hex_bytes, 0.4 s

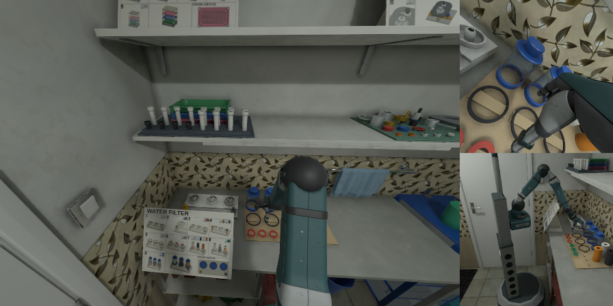R 214 736 592, 0 100 0, 18 0 98, 66, tips 15 -9 124, 15 101 125, 7 43 74. Base. Camera 847, 0 50 86, 100 0 0

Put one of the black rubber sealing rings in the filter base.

38F8B78517FC800A1A4DE800800800800800800800800800800800800
